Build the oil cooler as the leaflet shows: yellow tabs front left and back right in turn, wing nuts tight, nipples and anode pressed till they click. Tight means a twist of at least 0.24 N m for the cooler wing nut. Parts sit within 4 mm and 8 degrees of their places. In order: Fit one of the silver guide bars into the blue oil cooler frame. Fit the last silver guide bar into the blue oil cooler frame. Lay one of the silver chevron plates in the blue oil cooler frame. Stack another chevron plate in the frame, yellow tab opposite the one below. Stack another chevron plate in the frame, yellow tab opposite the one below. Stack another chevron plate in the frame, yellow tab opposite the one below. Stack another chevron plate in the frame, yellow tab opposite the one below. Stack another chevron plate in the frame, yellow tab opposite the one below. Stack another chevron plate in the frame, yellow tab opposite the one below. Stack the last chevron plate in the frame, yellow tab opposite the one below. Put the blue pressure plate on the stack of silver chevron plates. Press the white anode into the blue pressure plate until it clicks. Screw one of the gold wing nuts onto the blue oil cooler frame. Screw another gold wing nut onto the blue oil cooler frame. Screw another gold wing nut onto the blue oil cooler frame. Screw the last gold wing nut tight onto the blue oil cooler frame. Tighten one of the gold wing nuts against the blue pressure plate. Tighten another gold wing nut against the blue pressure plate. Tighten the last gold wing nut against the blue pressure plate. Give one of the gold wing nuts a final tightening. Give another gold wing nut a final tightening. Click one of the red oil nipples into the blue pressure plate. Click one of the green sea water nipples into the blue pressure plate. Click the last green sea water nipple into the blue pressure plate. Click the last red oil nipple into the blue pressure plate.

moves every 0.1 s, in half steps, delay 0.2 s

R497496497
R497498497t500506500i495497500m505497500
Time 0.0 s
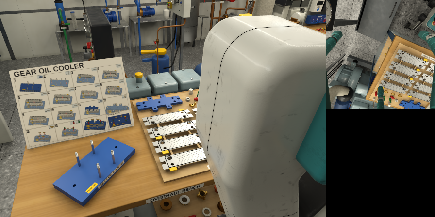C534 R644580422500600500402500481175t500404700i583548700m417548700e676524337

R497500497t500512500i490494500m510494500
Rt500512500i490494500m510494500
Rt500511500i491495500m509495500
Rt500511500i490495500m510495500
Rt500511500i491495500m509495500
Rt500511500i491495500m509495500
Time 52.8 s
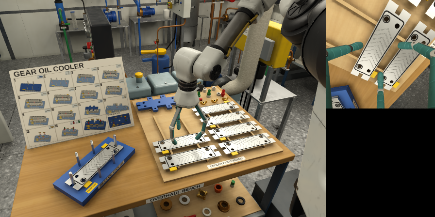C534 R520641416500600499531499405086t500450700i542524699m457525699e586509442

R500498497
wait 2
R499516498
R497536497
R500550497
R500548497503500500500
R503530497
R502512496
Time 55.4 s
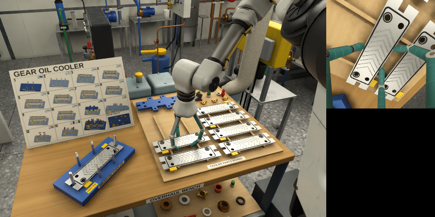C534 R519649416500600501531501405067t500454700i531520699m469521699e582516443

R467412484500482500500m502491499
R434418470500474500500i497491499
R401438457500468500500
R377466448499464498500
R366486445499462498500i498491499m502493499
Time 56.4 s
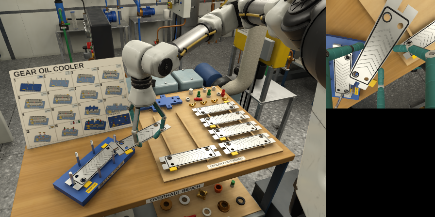C534 R485631403500600500565499424068t500453700i531519699m468519699e563535444

R377498448498468501500
R392498454498474501500
R416500462501480502500
R438502472501486502500
R460502482
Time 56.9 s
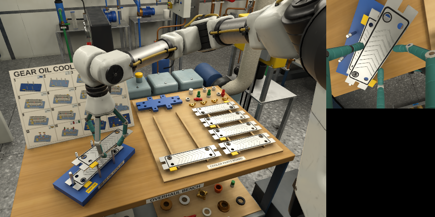C534 R453631390501600499583498445068t500453700i531519699m468519699e536552435

R481500490500496503500
hold
hold
R504496499501500502500
hold
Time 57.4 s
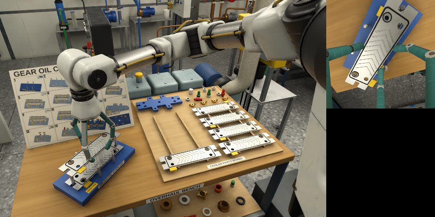C534 R446632387500600499586499450068t500453700i531519699m468519699e528555430

hold
R504500499
R506506498502500499500
R506510498
R504514499
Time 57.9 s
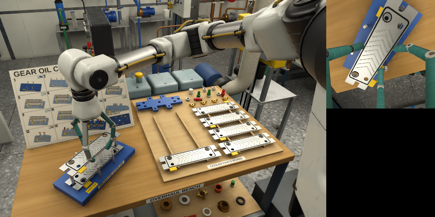C534 R446632387500600499586500450068t500453700i531519699m468519699e528555430

R503524497
R503536497
R503546497
R502548499
R502542499
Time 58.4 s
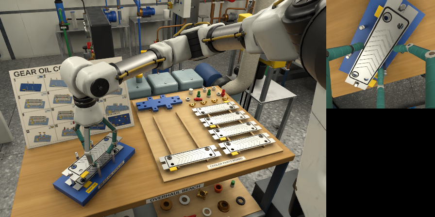C534 R447637387501600500586499450068t500453700i531519699m468519699e528557430

R503532497501500502500
R503516497
R502506496
hold
hold
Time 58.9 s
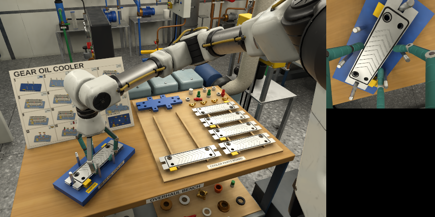C534 R447646388500600500586500450068t500453700i531519699m468519699e528560428

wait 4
R504496499
hold
hold
hold
R500496497t500509499i498494500m501495500
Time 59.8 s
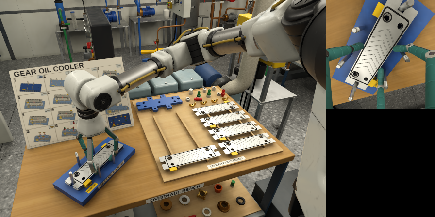C534 R447646388500600500586500450068t500453700i531519699m468519699e529560428

R500492497t500503500i499498500m500498500
R500476497t500499500i501500500m499500500
R503454497t500499500i501500500m499500500
R506426500t500499500i502501500m498501500
R517410507500502500500t500498500i503501500m497501500
R552422529500508500500t500495500i507503500m494504500
R593450554499514498500t500497500i509505500m491506500
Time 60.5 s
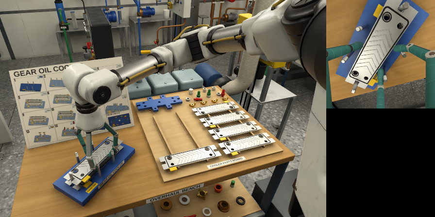C534 R447640388500600500586500450071t500450700i532520699m467519699e529558429

R624476574499520498500t500501500
R632490581499522498500t500503500i504502500m496502500
R634498579500522500500t500503500
R634504576500522500500t500502500i501500500
R637510571500524497500
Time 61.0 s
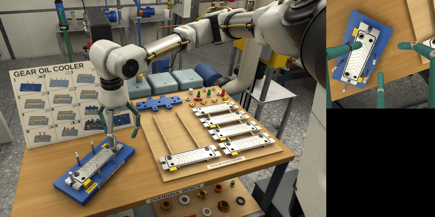C534 R467629400500600500580500440087t500449700i542525699m457525699e549545440

R639516567500526497500
R639522561499526498500
R641526560500526500500e597392486
R642526556500526500500
R644526552500526500500
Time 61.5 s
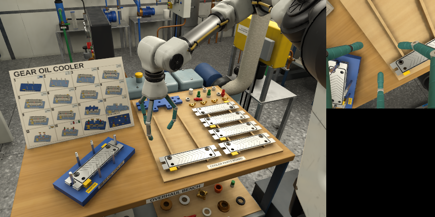C534 R497632417500600500568500426086t500450700i542525699m457525699e576521444

R647522546500526500500
R649518539500526500500
R653514531500526500500e558422463
R654508524500524500500e558432460
R655506518500522500500e556442458
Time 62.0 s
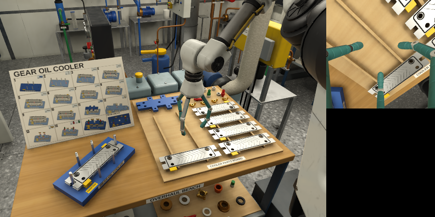C534 R526638428500600500553500415086t500450700i542525699m457525699e592499438

R651502514500520500500e554450458
R635502509499518498500e545462463
R619500507499516498500e540472467
R592502504500510500500e527482476
R566500503500506500500e517488485
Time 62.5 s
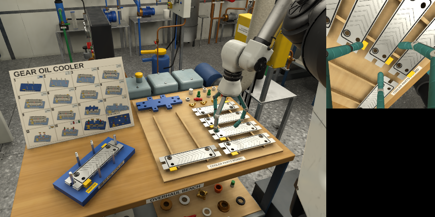C534 R560640433500600500537500407086t500450700i542525699m457525699e606486429

R537500499
hold
hold
hold
hold
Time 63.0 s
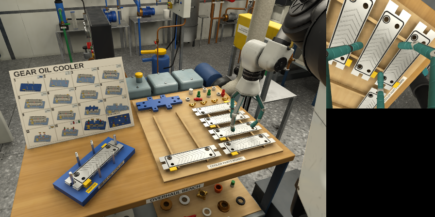C534 R577640435500600500531500405086t500450700i542525699m457525699e612483424

hold
R497498497
R495500497
hold
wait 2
R499516496
